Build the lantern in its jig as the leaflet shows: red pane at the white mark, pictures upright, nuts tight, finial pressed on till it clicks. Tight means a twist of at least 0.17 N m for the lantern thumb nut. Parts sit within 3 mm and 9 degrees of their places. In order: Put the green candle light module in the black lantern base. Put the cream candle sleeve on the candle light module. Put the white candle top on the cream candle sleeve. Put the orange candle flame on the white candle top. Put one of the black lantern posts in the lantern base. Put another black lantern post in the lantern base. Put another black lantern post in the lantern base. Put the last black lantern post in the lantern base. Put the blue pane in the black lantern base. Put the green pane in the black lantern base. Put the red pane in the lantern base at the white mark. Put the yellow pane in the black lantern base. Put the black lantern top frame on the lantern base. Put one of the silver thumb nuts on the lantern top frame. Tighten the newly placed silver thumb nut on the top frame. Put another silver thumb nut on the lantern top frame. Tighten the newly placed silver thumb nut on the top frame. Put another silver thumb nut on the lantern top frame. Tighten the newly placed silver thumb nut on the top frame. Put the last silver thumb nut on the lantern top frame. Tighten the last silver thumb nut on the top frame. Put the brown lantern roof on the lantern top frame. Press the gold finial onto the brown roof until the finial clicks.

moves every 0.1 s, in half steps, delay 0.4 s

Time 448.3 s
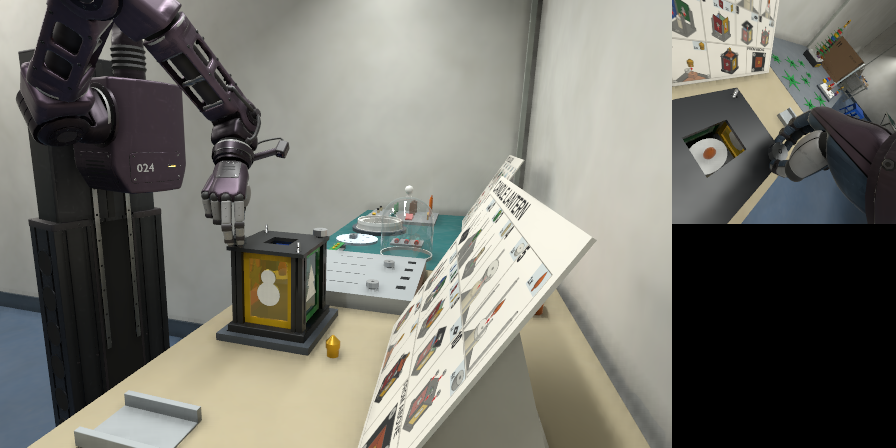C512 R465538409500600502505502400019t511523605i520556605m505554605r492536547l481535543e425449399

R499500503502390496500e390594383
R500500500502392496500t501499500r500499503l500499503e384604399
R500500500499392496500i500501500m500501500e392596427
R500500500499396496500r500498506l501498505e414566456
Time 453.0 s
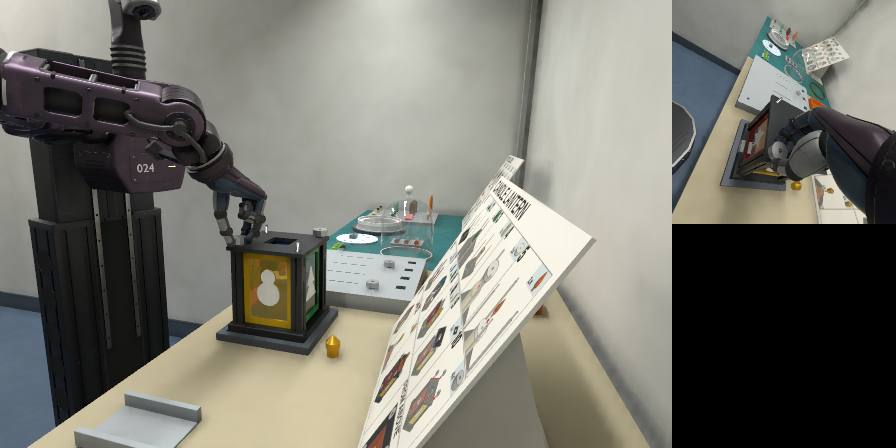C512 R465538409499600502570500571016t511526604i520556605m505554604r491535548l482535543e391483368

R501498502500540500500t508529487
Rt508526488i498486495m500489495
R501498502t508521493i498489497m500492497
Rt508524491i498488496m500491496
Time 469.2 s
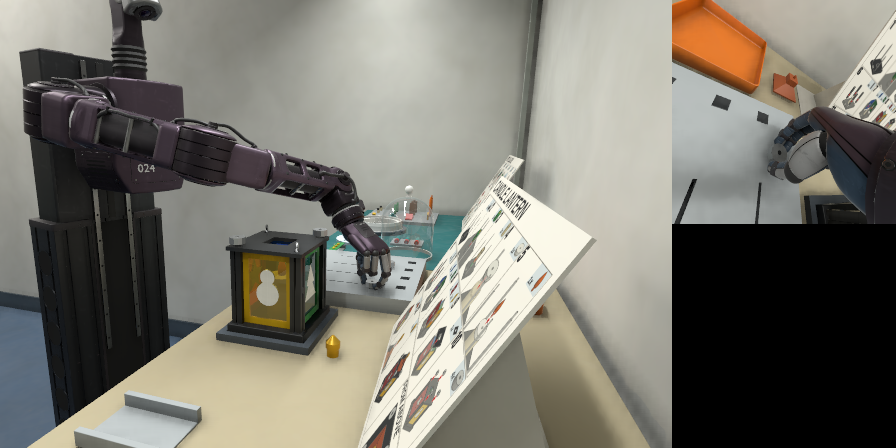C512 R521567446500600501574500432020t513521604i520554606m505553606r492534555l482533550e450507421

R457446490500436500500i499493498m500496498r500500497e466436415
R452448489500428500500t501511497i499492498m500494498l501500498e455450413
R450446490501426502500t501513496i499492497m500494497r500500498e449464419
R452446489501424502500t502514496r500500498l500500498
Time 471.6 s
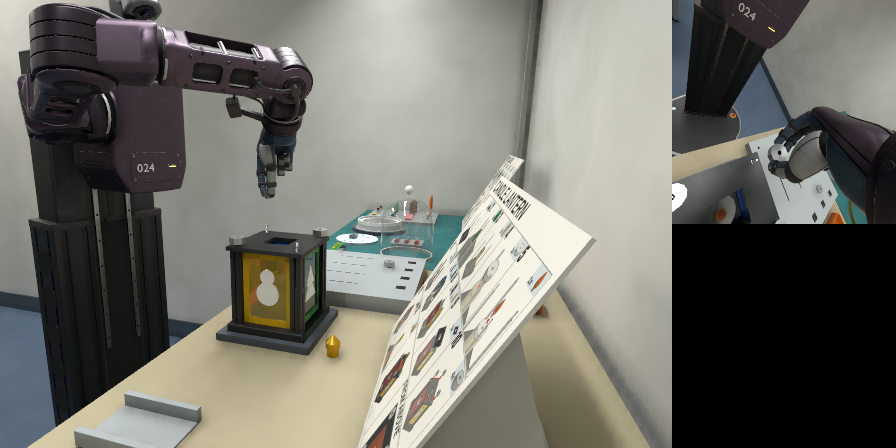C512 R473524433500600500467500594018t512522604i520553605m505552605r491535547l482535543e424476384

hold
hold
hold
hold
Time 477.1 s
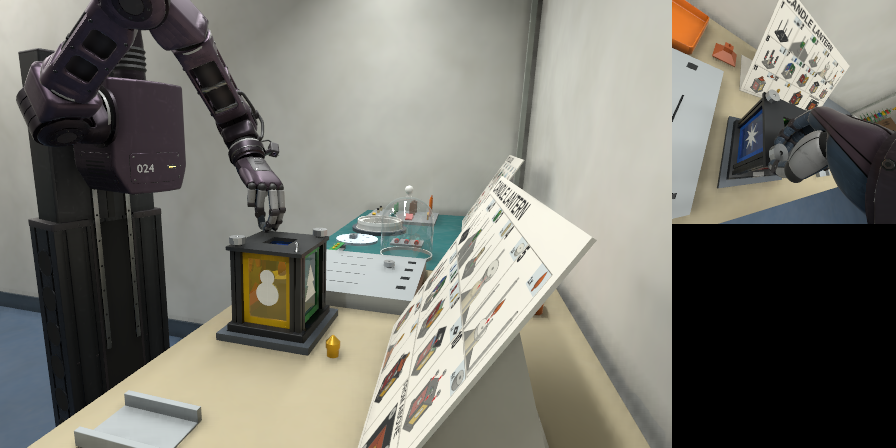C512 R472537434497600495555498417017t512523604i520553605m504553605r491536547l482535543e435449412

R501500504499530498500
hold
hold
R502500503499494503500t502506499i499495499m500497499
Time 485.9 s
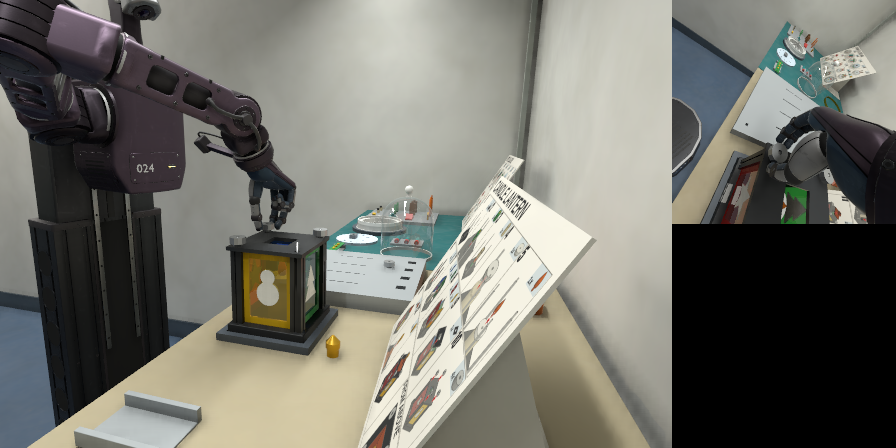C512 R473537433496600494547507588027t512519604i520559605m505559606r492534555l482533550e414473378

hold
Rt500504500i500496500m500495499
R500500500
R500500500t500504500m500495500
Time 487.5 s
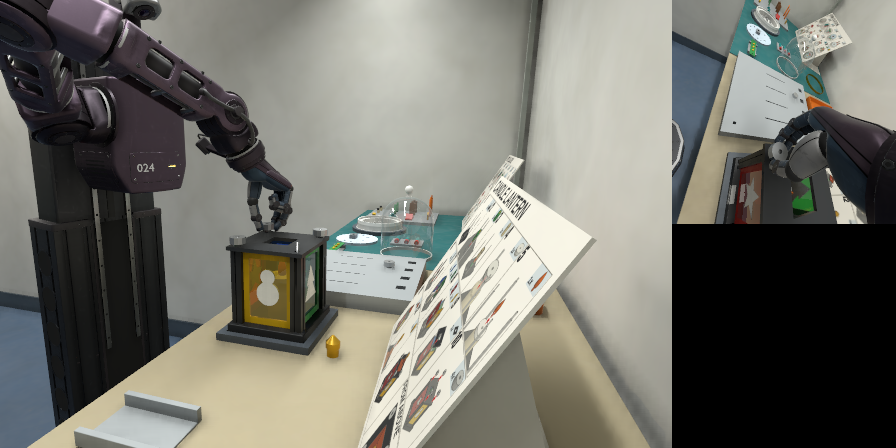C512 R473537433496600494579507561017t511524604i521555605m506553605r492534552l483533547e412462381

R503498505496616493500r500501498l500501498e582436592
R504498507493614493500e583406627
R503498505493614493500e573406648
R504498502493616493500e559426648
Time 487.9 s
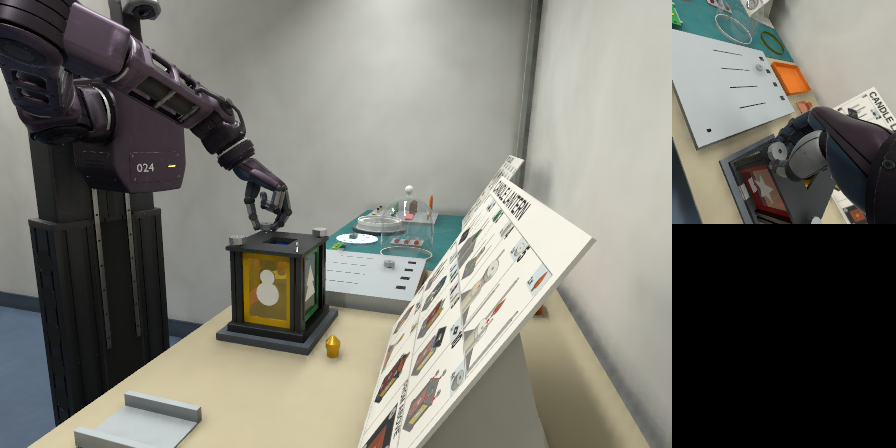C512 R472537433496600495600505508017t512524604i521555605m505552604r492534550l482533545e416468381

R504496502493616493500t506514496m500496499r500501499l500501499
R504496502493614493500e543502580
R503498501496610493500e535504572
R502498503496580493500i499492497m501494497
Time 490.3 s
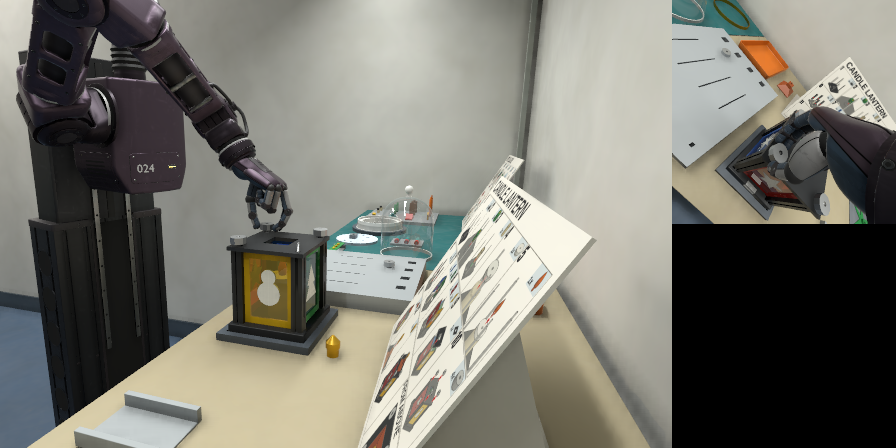C512 R473537434496600494600504493025t512521604i520559606m505557605r492536547l482535543e422453394

R504498502503454501500r500499505l501499505e499494503
R504498502501450502500e491550461
R501500502502438503500r500500504l500499503e484610429
R497500499503426505500r500500502e492630436
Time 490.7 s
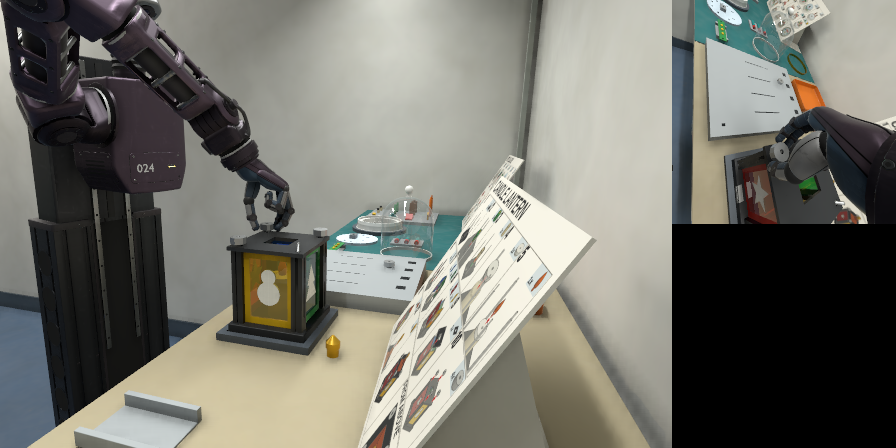C512 R472537433496600494588507547025t512521604i520559606m505559605r492535550l482533545e415453388

R499500498503416505500l500500501
R499500503503404505500
R500500507503412505500
R499500506504448502500
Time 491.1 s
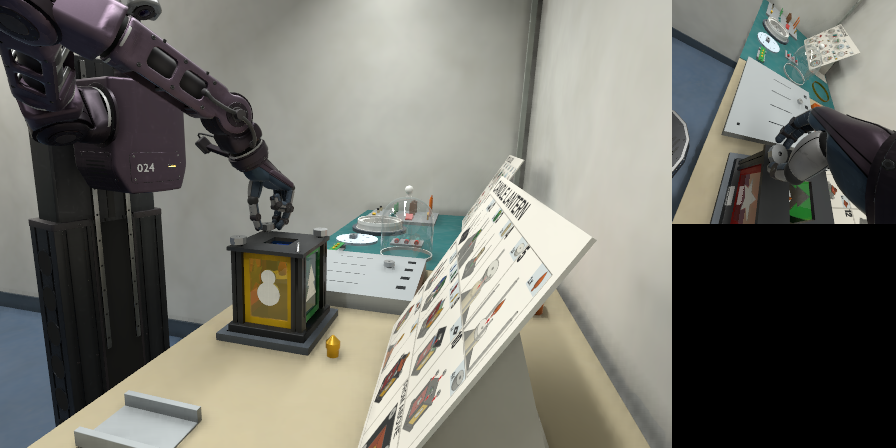C512 R473537434496600494564507577027t512520604i520559606m505559605r492534554l482533549e414461382

R499500503500482500500
hold
hold
Rt500504501i499494500m500495500
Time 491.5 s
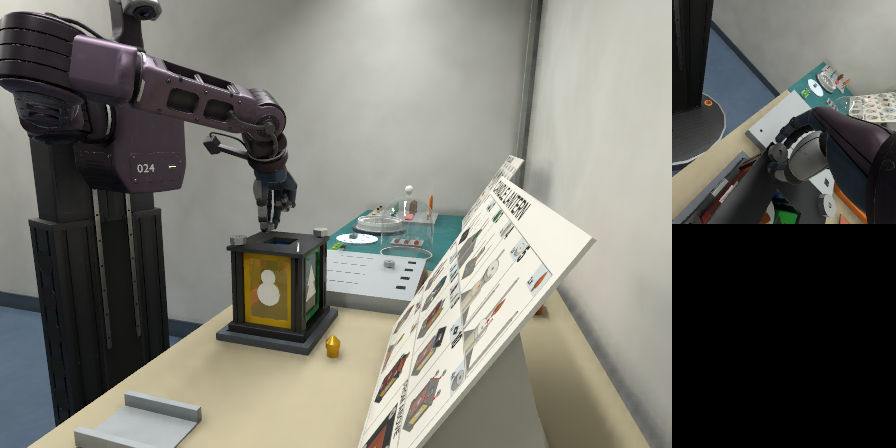C512 R473537434496600495510506599027t512520604i520559606m505559605r492534555l482533550e418479379

hold
Rt500504500i500494500m500495500
Rt500501500i500499500m500494500
Rt501507498i500496499m500497499
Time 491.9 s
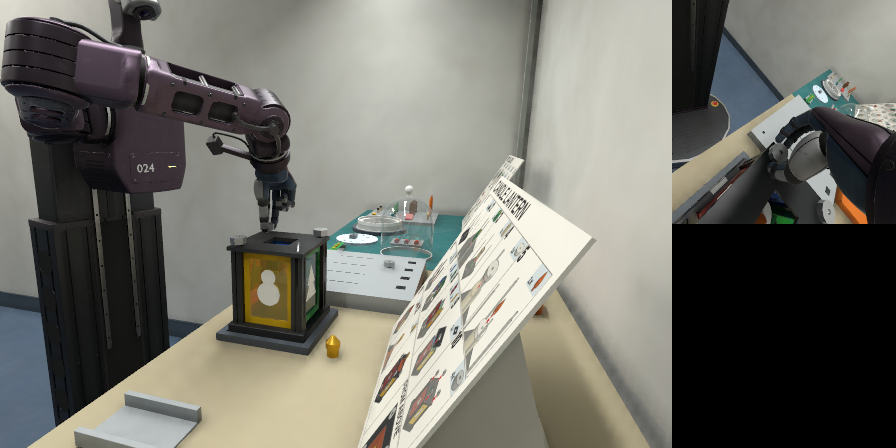C512 R473537434497600494507506600026t512520604i520559606m505559605r492534555l482533550e420480380

Rt501512497i499493498m500495498r500500498l500500498
R498500501500506500500t501513497l501500498
R498500501499540498500r500500497e477474491
R500498500495580496500t501511497l501501498
R499498503496592493500t502511497i498493498m499495498r500500498l500500498
R499498503497582492500t502512496i498492497m499493497r500500498l500500498e477414515
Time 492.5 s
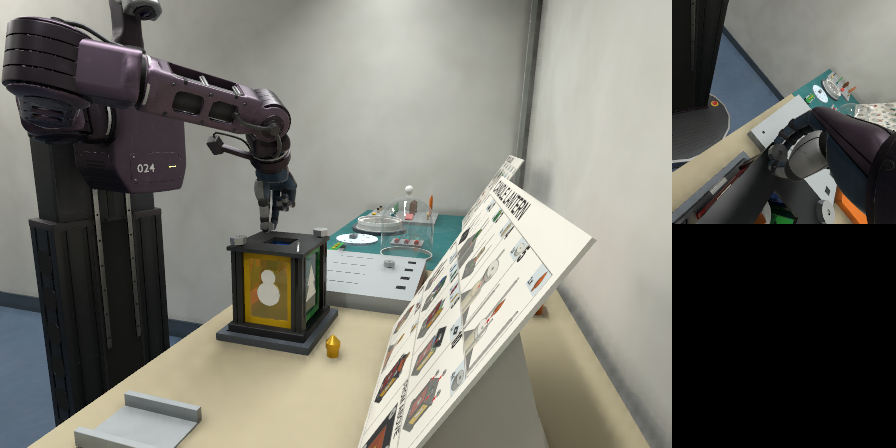C512 R473537434497600494507506600019t513523605i520554606m506554606r492534555l482533549e420480380

R501500502498574494500t503515496i498491497r500500498l500500498
R501498502498568497500r500500498e504414543
R498498504499564498500r500500498l500501498e500464519
R499500503499562498500t502515495e499516491
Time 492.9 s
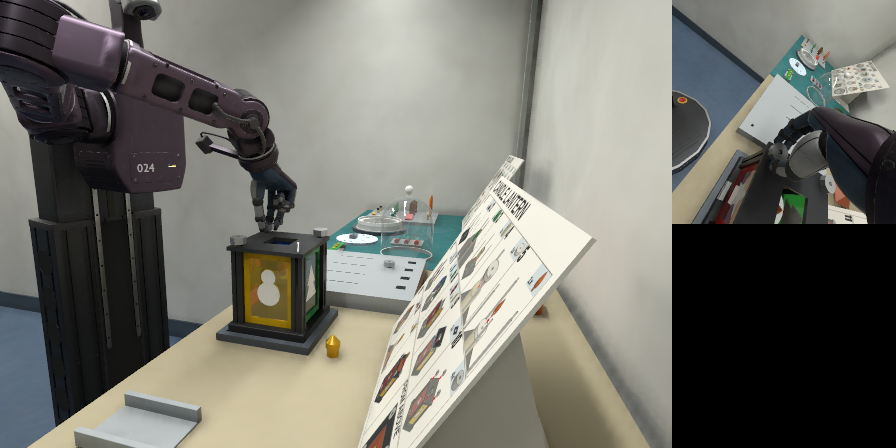C512 R473537433496600493548508587018t512524605i521554606m506555606r492534552l483533546e414472378

R499500503498566497500r499501498
R499498503497582495500
R502498503496602493500
R502498503495612492500e566500545
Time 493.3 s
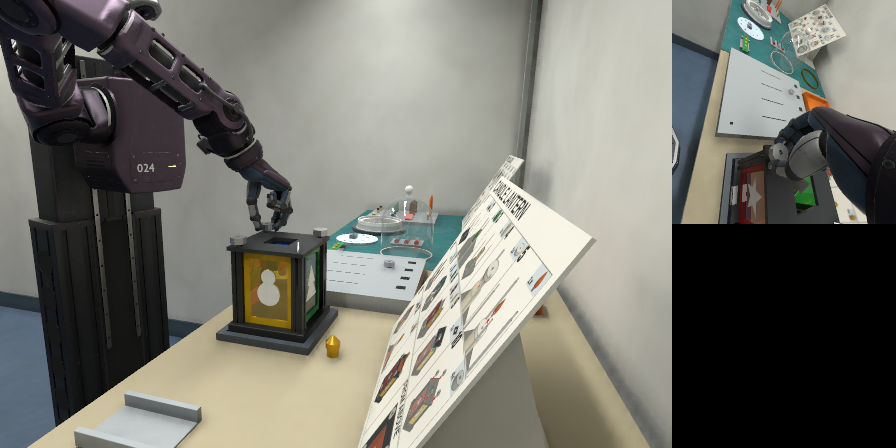C512 R472537433496600494583507556018t512524605i520554605m505554605r492534549l482533544e413457384

R502498503495616492500e580462586
R501498504496616493500e580428622
R502498503494614494500t505515496r500501499l500501499e569416646
R501498502494614494500e554438641
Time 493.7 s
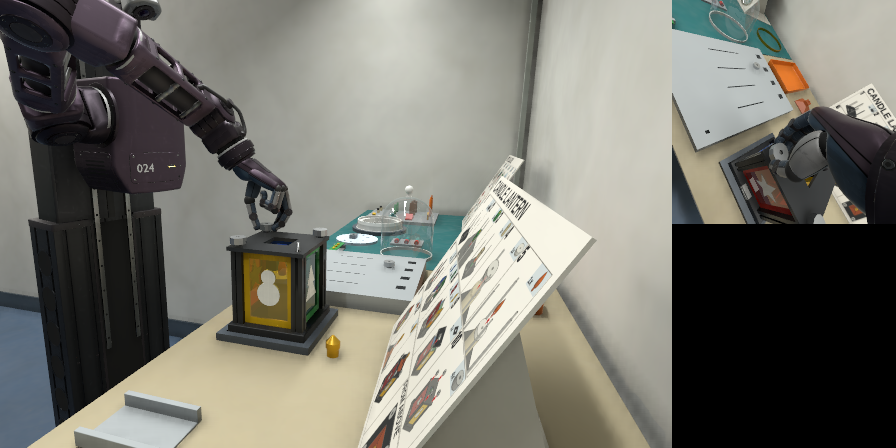C512 R472537433496600494600505504017t511524604i520554605m505554605r491534548l482534543e417463384

R501498502493616493500e547488598
R501498502496616493500e540510572
R501498502497608495500e532506567
R501498502498572497500
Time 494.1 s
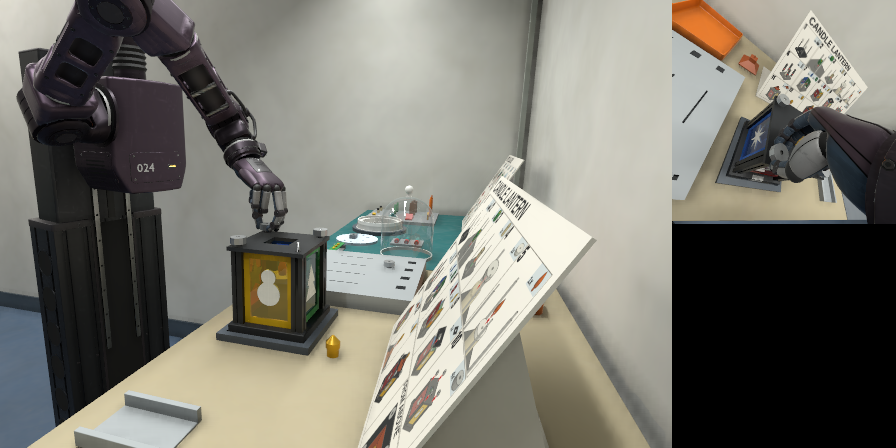C512 R473537433496600495573499432017t511524604i520554605m505554605r491535547l482534543e432452405

R502498503497530499500
R499498503500506500500
hold
hold
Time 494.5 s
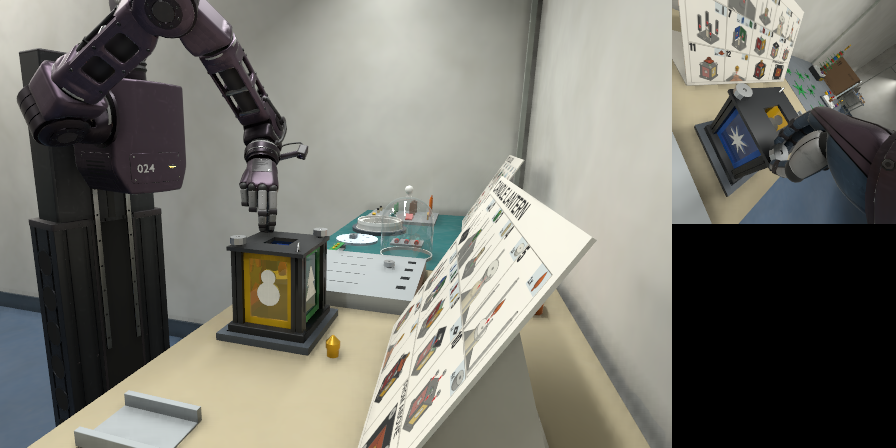C512 R473537433497600495504495400017t511524604i520554605m505554605r491535547l482535542e440450422

hold
R501498502500496500500t502507499i499495499m500496499
R501500502499484503500t500499500i500499500m500499500
R500500500501448504500t500498500i500502500m500502500e489502464
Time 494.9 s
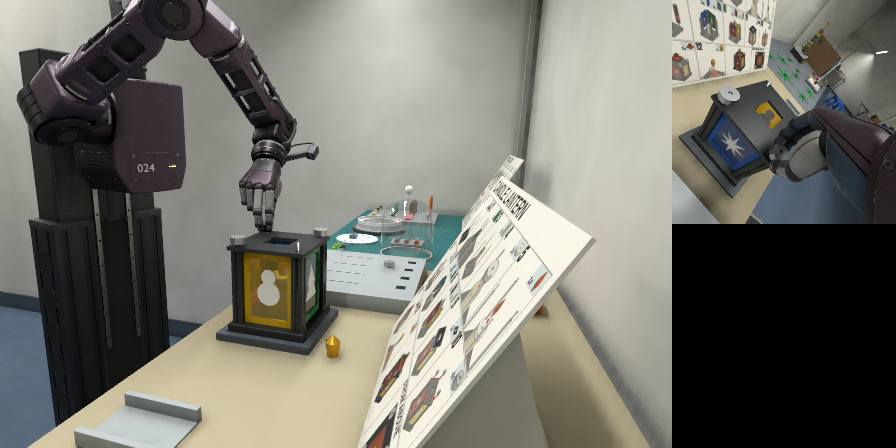C512 R473537433497600494491494401017t512524604i520554606m505554605r491535547l482535542e441450424

R501500502503412505500t500496500i500504500m500504500
R501500502504392507500i500504500e463478450
R498498501504386507500
R495500503504386507500e449502414
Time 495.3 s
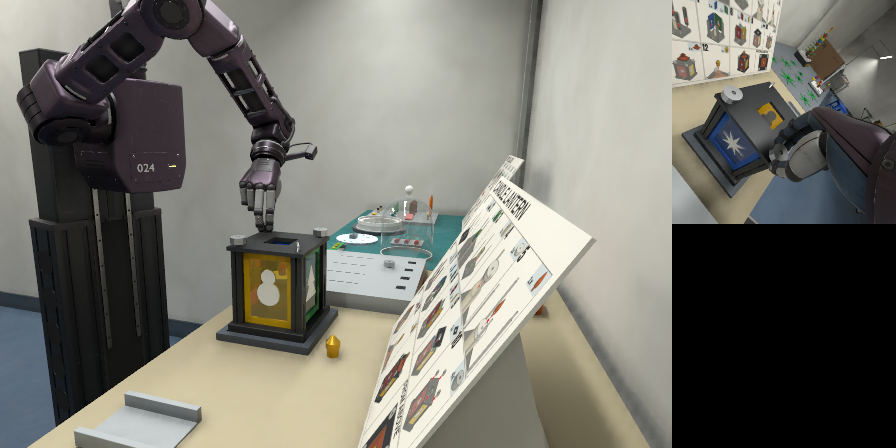C512 R473537433496600494499494400020t511522605i520554606m505555606r491535547l482535542e441450424

R497500502504388507500t501500500i500501500m500501500r500500501l500499502e442532382
R500500500504388507500r500499503
R500500500504388507500r500499506l500498505e429534403
R498500501504386507500l500500503e428536416
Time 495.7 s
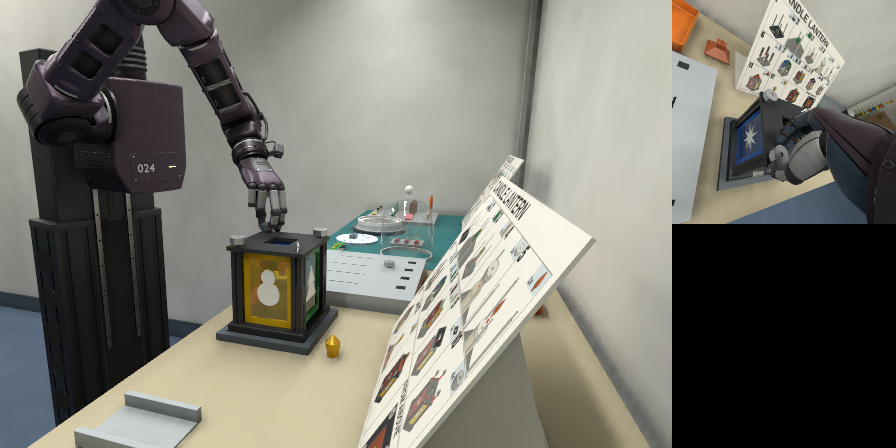C512 R473537433496600494566498425027t511519604i520559606m505558606r491535547l482535542e434447414

R497502502504390507500m501500499l500500502
R500500500505410504500r500499502l500500501e465494480
R502498503505434504500r500500502l500500501
R504498502504448502500e499480513
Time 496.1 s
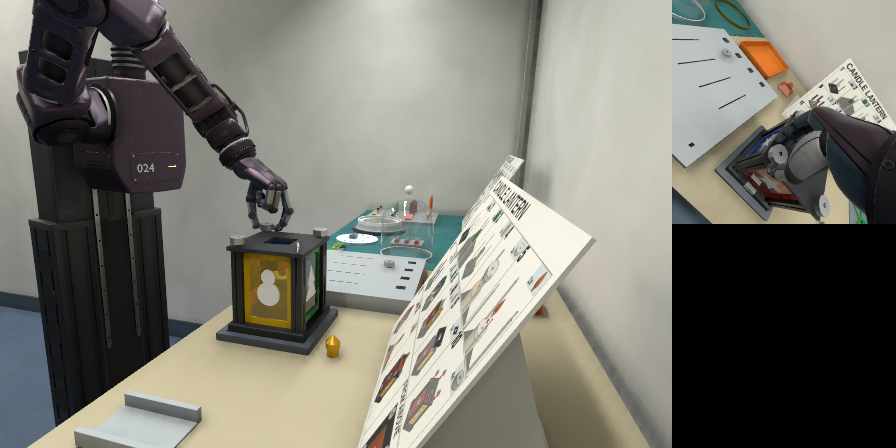C512 R473537434496600494600504493027t512519604i520559606m505559606r492534551l482533546e422452393

R504498502503450501500r500500502l501500501e495518484
R503500501501442502500l501500501e487582444
R500500500503430505500e487628429
R499500498503422505500l500500501e500630450
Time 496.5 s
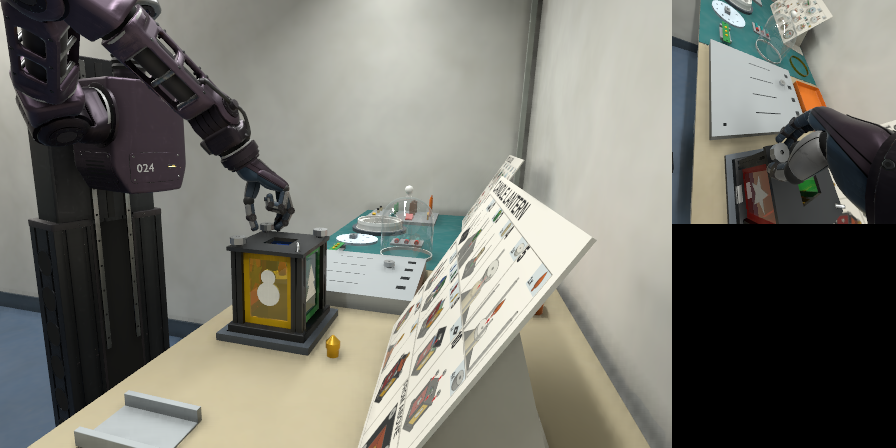C512 R472537434496600494587507550027t512519604i520559606m506559605r492534554l481534548e415452388

R498500501503408505500
R499500506503398505500
R500500507503422505500
R501500504501462502500
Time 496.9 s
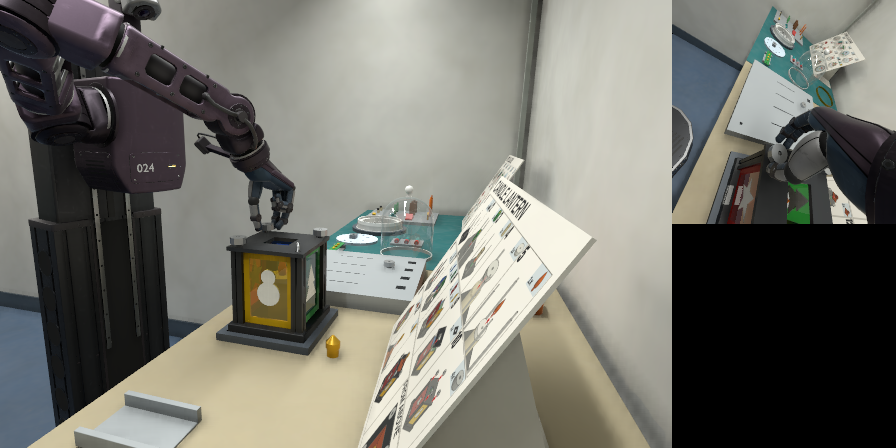C512 R473537433496600494559507581028t512519605i520559606m506559605r492534556l482534549e413465381

hold
hold
hold
Rt500505500i500493499m500496500l500499501
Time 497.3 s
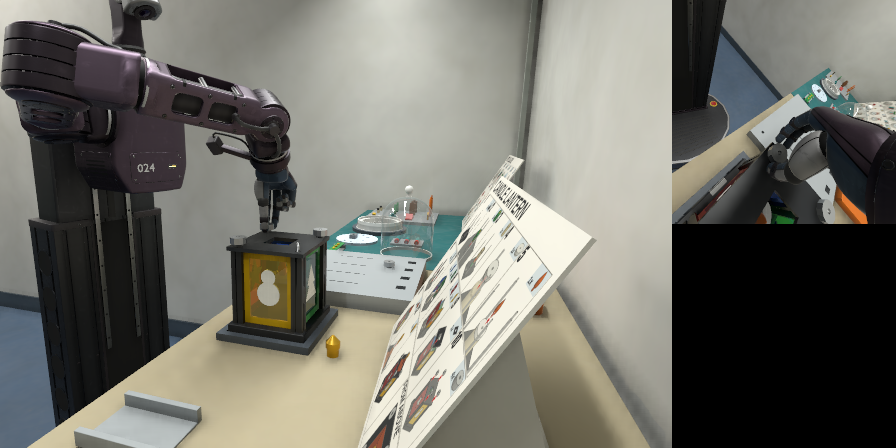C512 R473537434496600495506505600028t512519605i520559606m506559605r492534556l482534549e419481379

R498500501
Rt500505500i500493500m500496500
Rt501500500i499500500m500496500
Rt501503499i499498499m500499499
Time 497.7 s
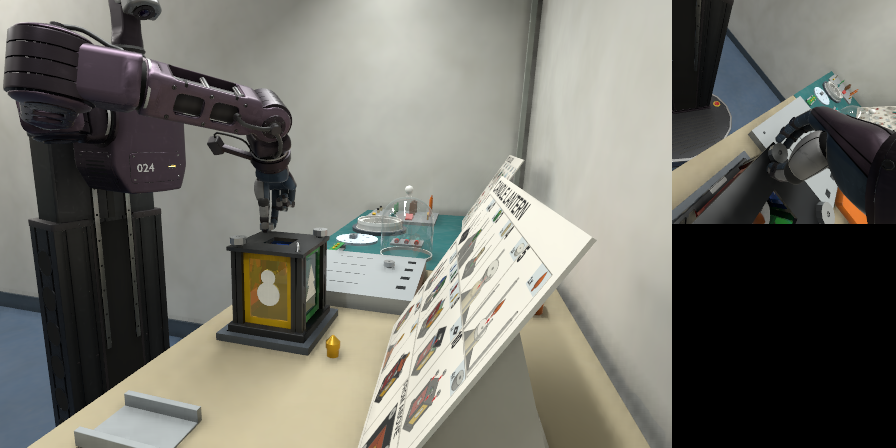C512 R473537433497600494505506600027t512519605i520559606m506559605r492534556l482533549e420482380

Rt501509498i499495498m499497499r500500498l501500499
R500500500500516500500t501511497i499494498m499496498l501500498
R501498502498558497500r500500497e467468486
R499498503497590495500t501510497i499493498m500495498l501500498
R499498503496596493500t501511497i499492498r500500498l501500498e463422498
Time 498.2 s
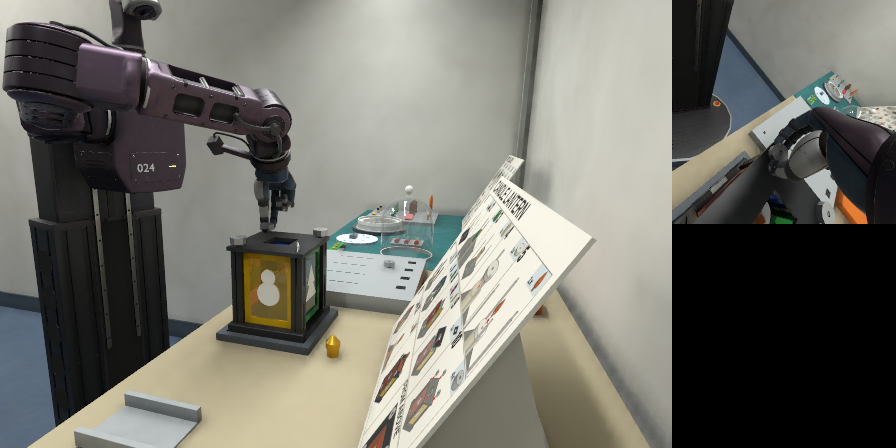C512 R473537433497600494505506600021t512522605i520555606m506555605r492534556l482533550e420482380

R501498502497584495500t501512497i499491498m500494498r500500498e480408518
R501498502497578495500t502513497m500493498r500500498l500500498e493412529
R499498503498574497500t502513496r500500498l500500498e497456517
R498500504499570496500t502514496m500494498r500500498e497510495
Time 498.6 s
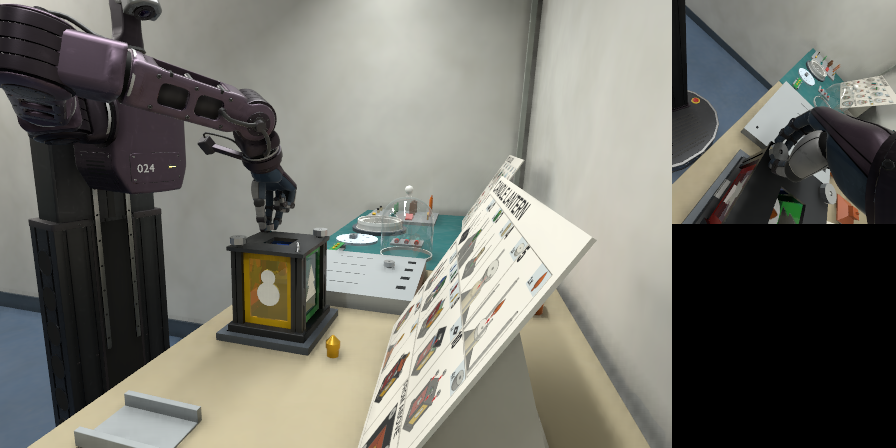C512 R472537433496600494537507593018t512524604i520555605m505555605r492533553l482533548e415476378

R499500503498574494500e505544485
R501498502497590495500r500501498l500501498
R501498502496606493500
R502498503496614493500e572480555
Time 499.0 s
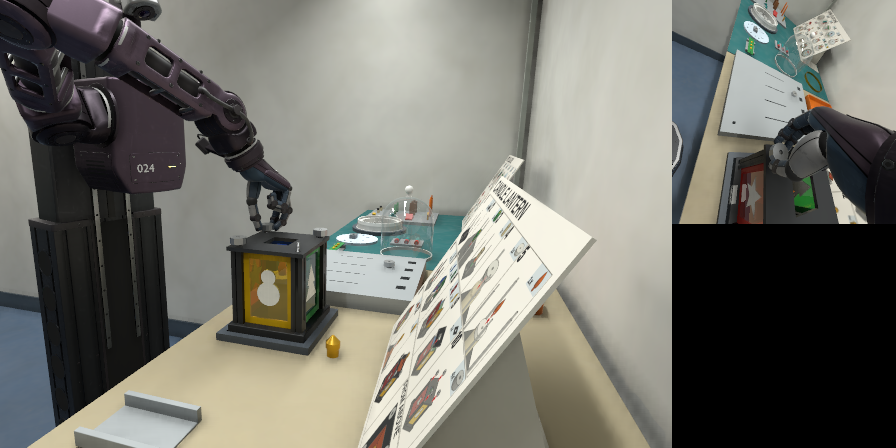C512 R472537433496600494581507559017t511524604i521554605m505555605r492533551l483533546e412462381

R502500503496616493500e584434596
R502498503494616494500t503514496r500501499l500501500e583406630
R501498502494616494500e571406652
R501498502493618493500e558424654
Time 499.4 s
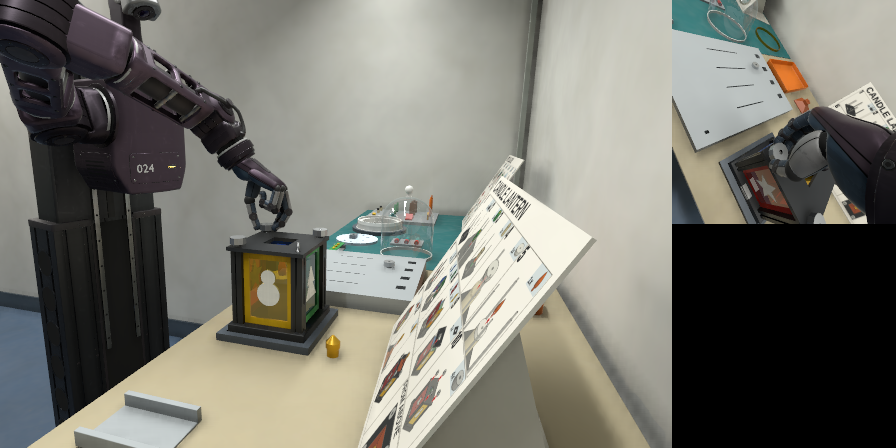C512 R472537433496600494600504502017t512524604i521554605m505555605r492534549l482533544e417468381

R500498500493620493500
R500498500494618494500e540504579
R500498500497610495500t505514496i498492497r499501499l500501499e531506568
R501498502498572497500
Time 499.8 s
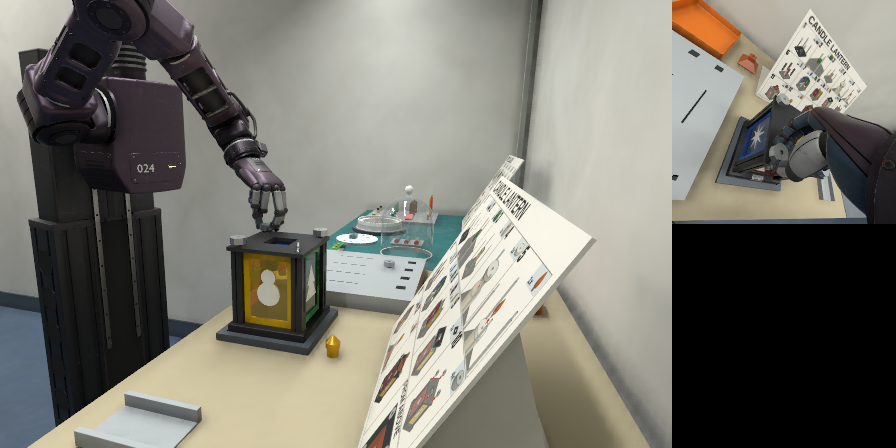C512 R472537433496600495572500431017t511524604i521554605m505555605r492535548l482534543e432453403

R499498503499532498500
hold
hold
R501500502500494500500t503510497i498494498m500495498
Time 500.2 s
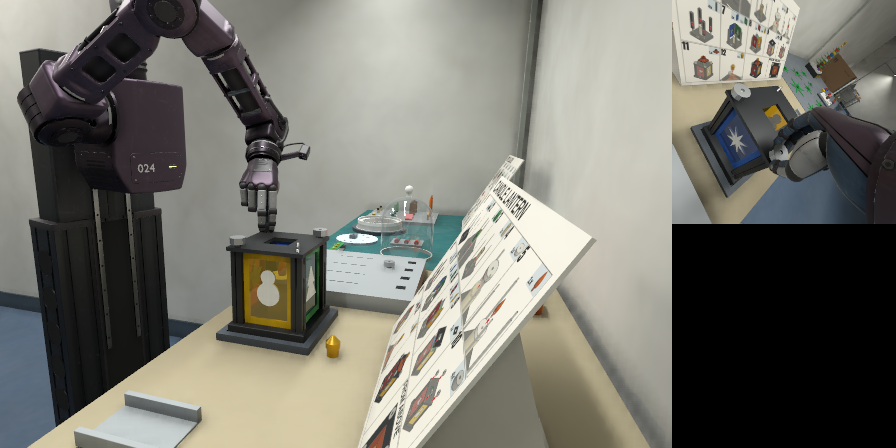C512 R472537433497600494500494400017t511524604i521553605m505555605r492535547l482535543e440450423

R500500500501482502500t501503499i499498499m500498499
R500500500501448504500t500499500i500501500m500501500e489500464
R500500500502412506500t500497500i501503500m500503500
R501500502503392505500t499497500i501504500m500504500
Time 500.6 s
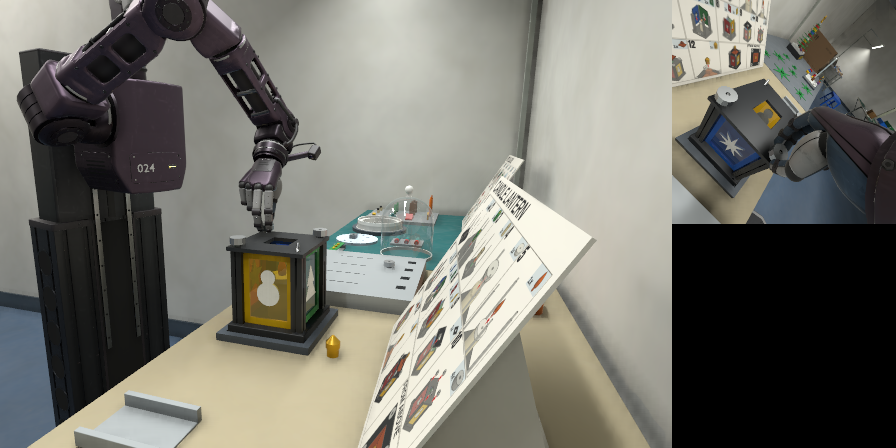C512 R472537433497600494486494401017t512524604i521554605m505555605r491536547l482536542e441450425

R499498503504386507500
R497498502504386507500e449500414
R497500502504386507500i499501500r500499502l500499502e440522391
R498500501504386507500t501500500r500499503l500499503
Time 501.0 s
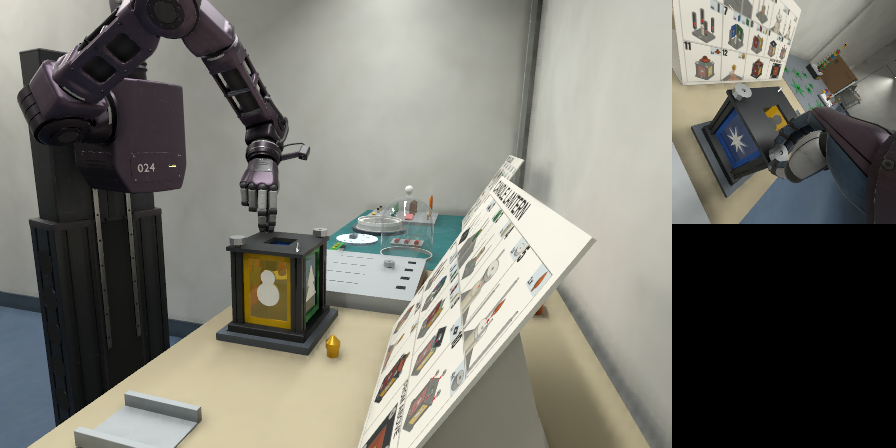C512 R473537433496600494520495402021t512522604i521555605m505556605r491536547l482536542e439450419

R498500501504386507500r501497504l501498505e428528404
R498500501504386507500r500499505l500499502e426540410
R498502501505390508500l501498503
R500500500506412506500r500501503
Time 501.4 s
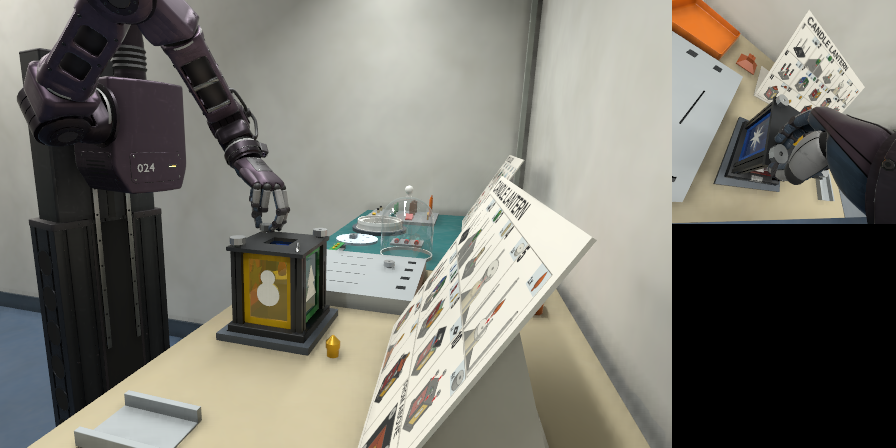C512 R473537433496600494584500446026t511520604i521559605m505559605r491536547l482535543e429450403

R502498503504436502500r500500502l501500503
R502498503504450502500r500500502l500500501e500472522
R504498502502454503500l500500501e498498501
R504498502503450501500l500500501
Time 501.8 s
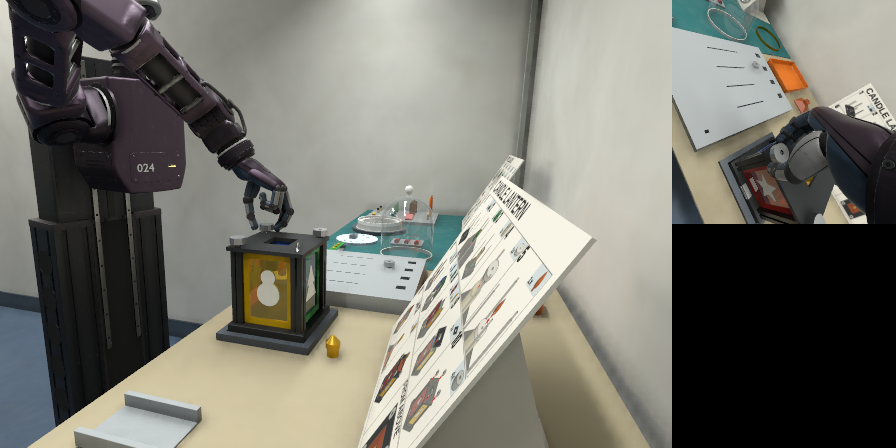C512 R472538433495600493598506521026t512520604i520559605m505559605r492534553l482533547e416455387

R501500502502436503500e486614428
R498500501503424505500e493642431
R499500498503414505500
R498500501503400505500
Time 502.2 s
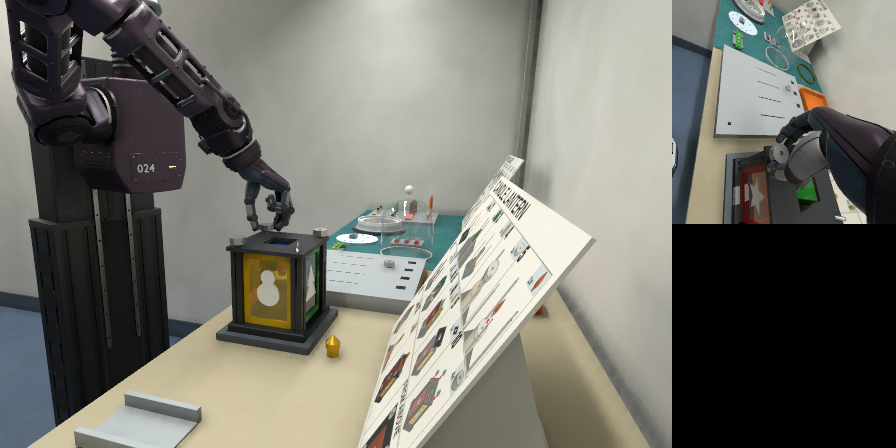C512 R473537433496600494581507558026t512520604i520559605m505559605r492534555l482533549e415451389

R501500504503410505500
R501500504504444502500
hold
hold
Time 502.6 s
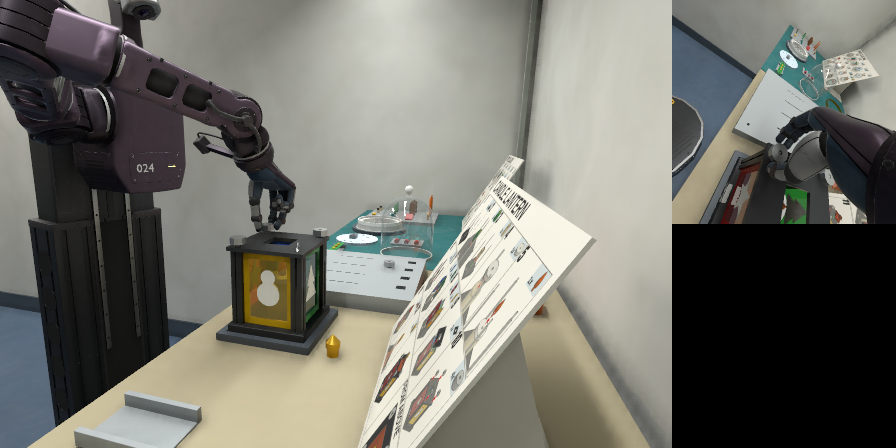C512 R472537433496600494544507590027t512520604i520559605m505559605r492534555l482533550e414474378

hold
Rt500504500i500496500m500495500
Ri500495500
Rt500504500m500495500
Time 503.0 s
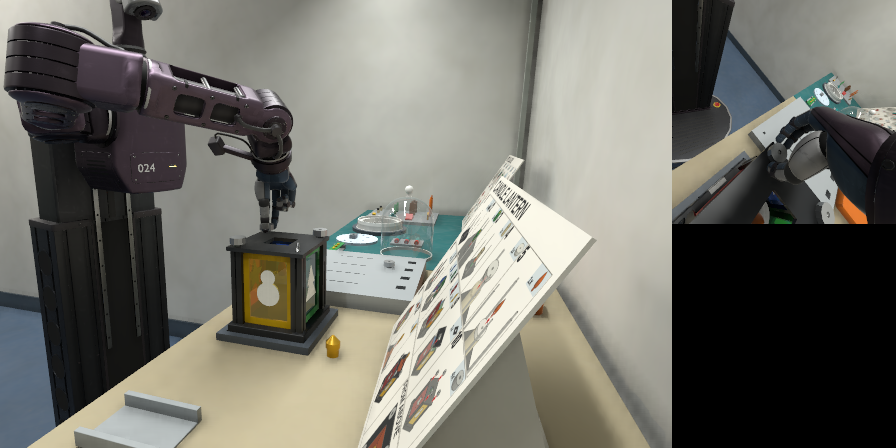C512 R473537433497600495503505600027t512520604i520559605m505559605r492534555l482533550e420482380

Rt500499500i500495500m500495500
Rt500502499i499498499m500499499
Rt501509498i499496499m500497498r500500499l500500499
Rt502515496i499495498m500495497r500500497l501500498
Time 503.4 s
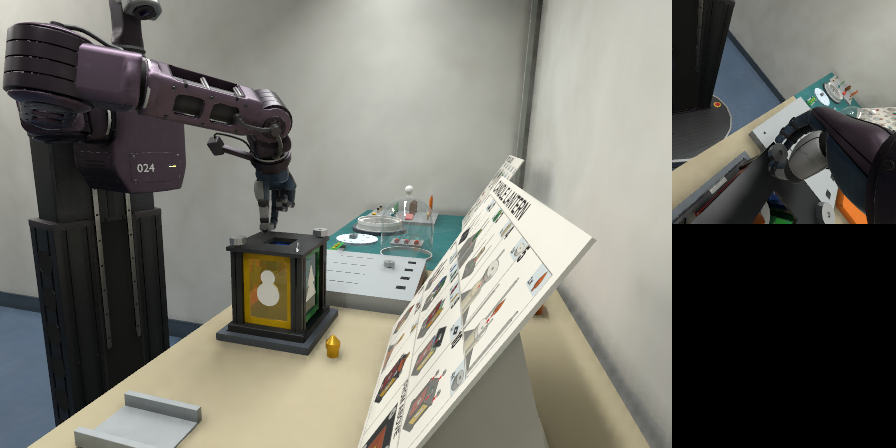C512 R473537433497600495504505600021t513522604i520556605m505556605r492534555l482533550e420482380

Rt502515496i499493498m500494498
R499498503498506501500m500493498l501500498
R499500503496540498500i499492498r500500498l501500498e476476489
R499500503495582496500t501514496r500500498
R499498503496596493500r500500498l500500498e455434489
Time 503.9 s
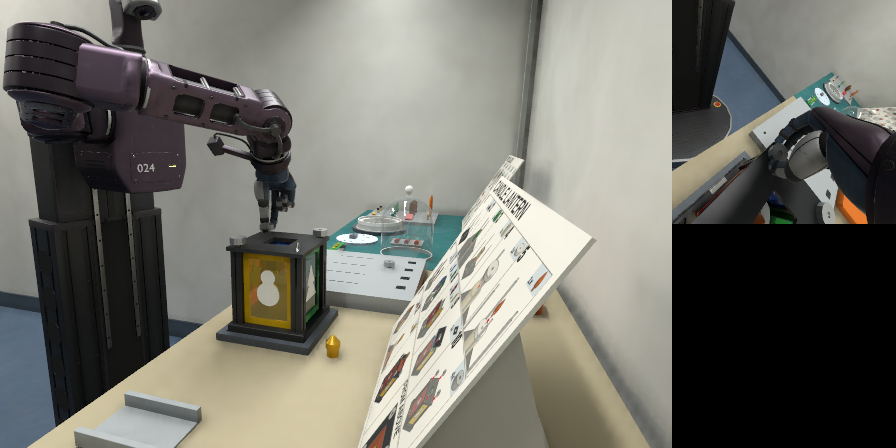C512 R473537433497600495504505600019t513523604i520555605m505554605r492534554l482533549e420482380

R499498503498586494500e473416510
R499500503497578495500t502514496r500500498l500500498
R499500503497574495500e497426528
R498500504498568497500e497480507
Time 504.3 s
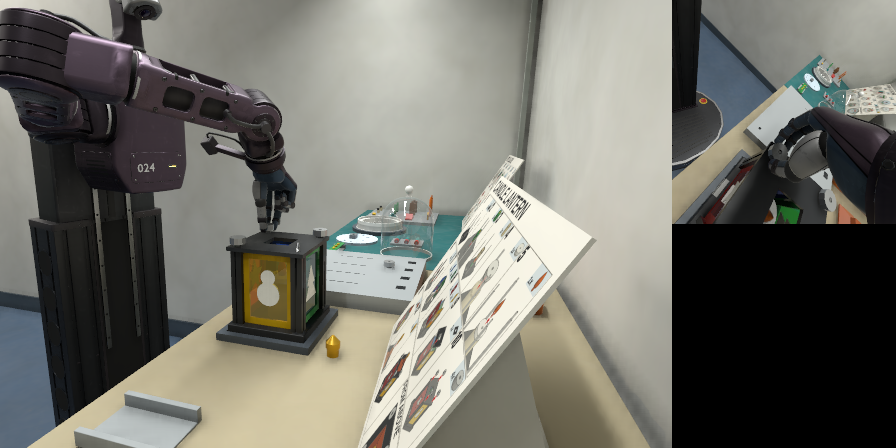C512 R473537433496600493530507595018t513524604i521554605m505554605r492534552l483533547e416477378

R499500503499568496500t503514496i498494498r500501498l500501499e499518491
R499500503498574497500
R499500503497594495500
R502500503496610493500
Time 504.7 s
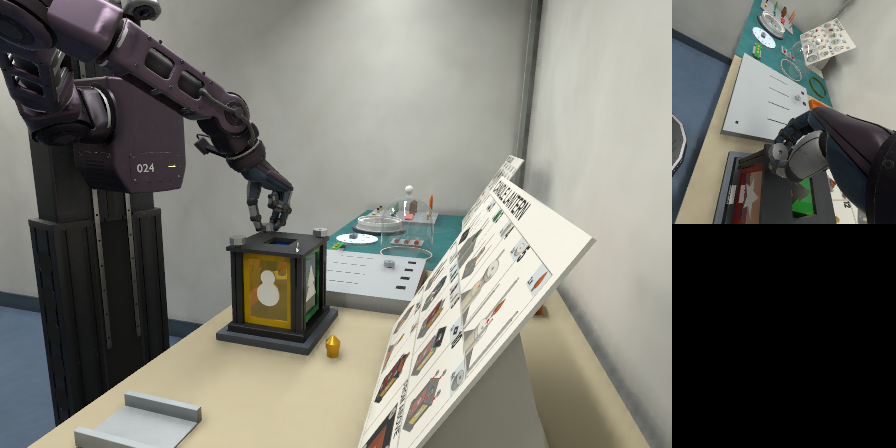C512 R472537433496600493576507564018t512523604i521554605m505554605r492533550l482533545e413461382

R502498503496616493500e575478563
R501498504496618493500e585432607
R501500504493618493500e582408643
R501498502491620494500e569418656
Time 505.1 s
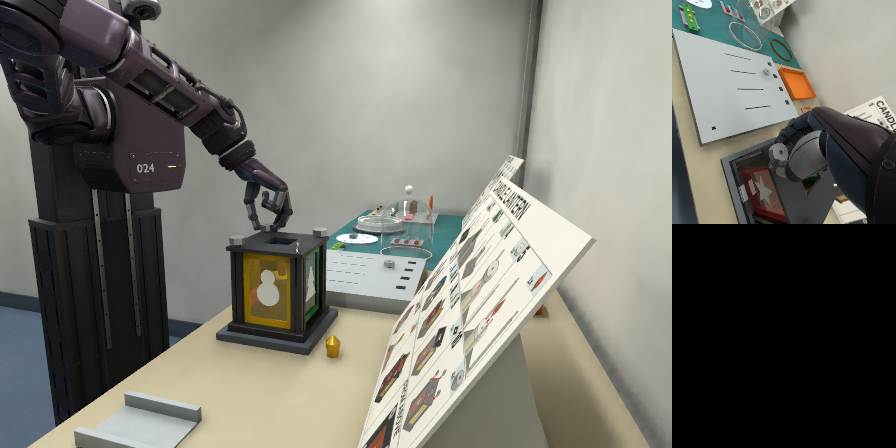C512 R472537433496600494598505517018t512524604i520555605m505554605r492534548l482534544e415464382

R501498502493620493500e555456631
R501498502494620494500
R500498500496620493500e539508575
R501498502495602496500e528500568
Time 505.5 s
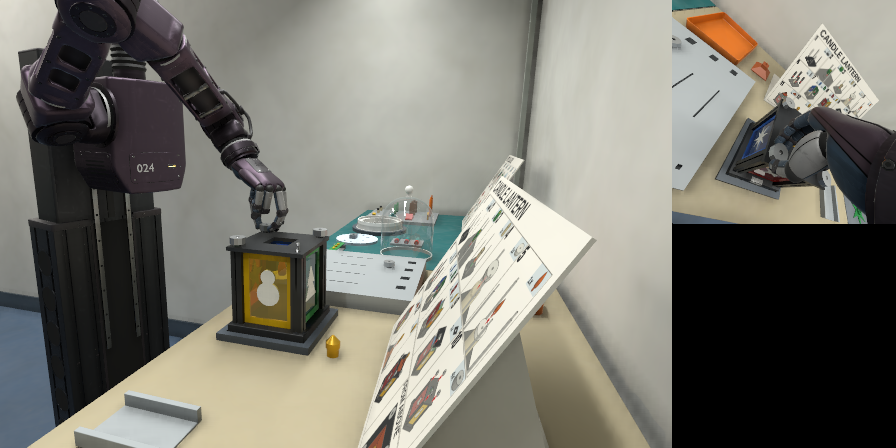C512 R472537433496600496581500442018t512524604i520554605m505554605r492534548l482534544e430455399

R501498504496558498500
hold
Rt504513496m500492496r500501499l500501499
hold
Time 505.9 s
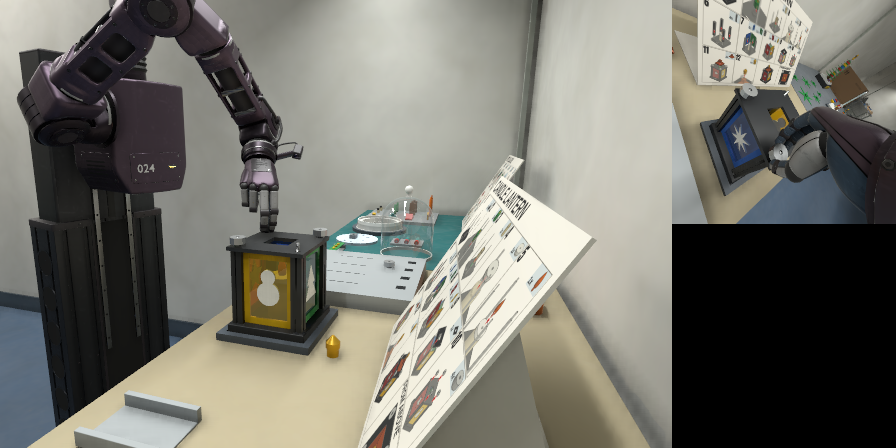C512 R472537433497600495512495401018t512524604i520554605m505554606r492534548l482534544e439450420

hold
R500500500501496502500t503512497m499493497
R500500500501484502500t501505499i500498499m500497499
R500500500502448506500t500499500i500501500m500501500e490504463
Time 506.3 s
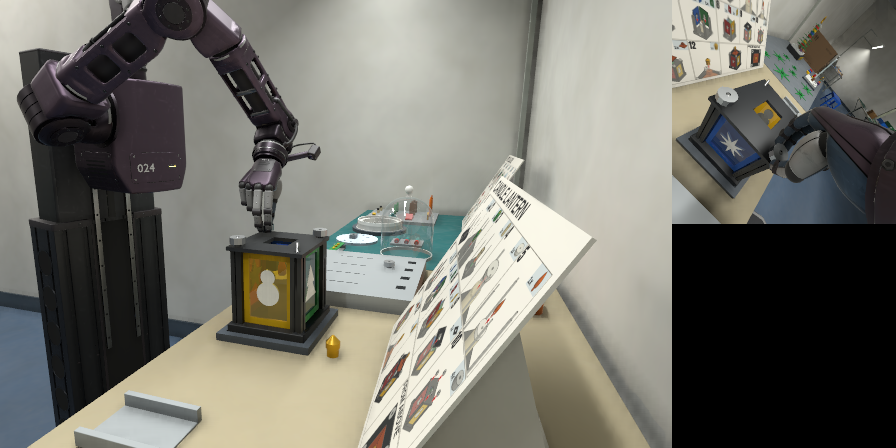C512 R473537433497600494487494401018t511524604i520554605m505554606r492535548l482534543e441450425

R501500502503412508500t500497500i500503500m501503500e478502440
R501500502504388507500i500504500m500504500e465488439
R498500501504384507500
R495498503504386507500t499500500e450498416
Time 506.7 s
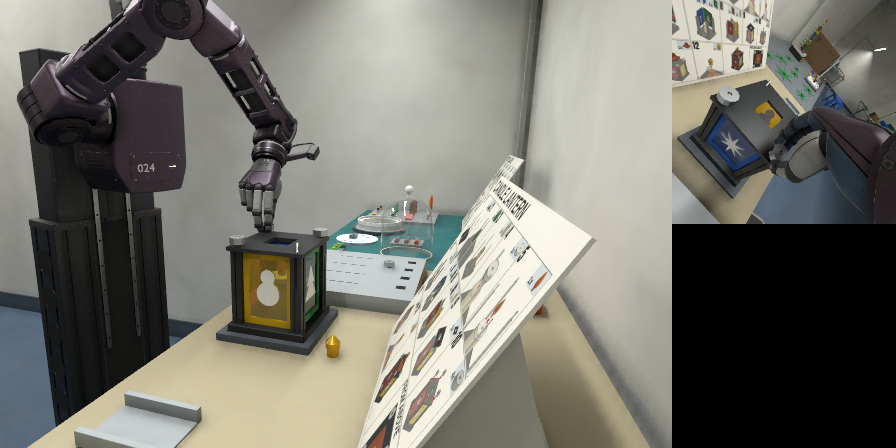C512 R473537433497600494491494401018t512523604i520554605m505554605r492535547l482535543e441450425

R498500504504384507500e440524391
R500500500504384507500t501500500m500501500r500500501l500498502
R500500500504382507500t501500500r500499505l500498505e424534399
R498498501504386507500l500499503e426540410
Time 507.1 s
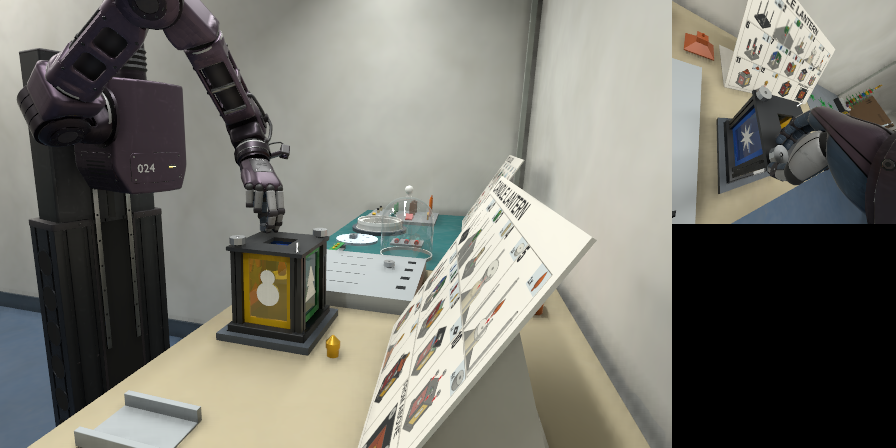C512 R473537433496600494556497417026t512520604i520558605m505558606r492535547l482535543e435448414

R499500503504390507500l500500502
R501500502505410504500l501500501
R504498502504434502500r500500502
R502498503504450502500l500500501e502466525
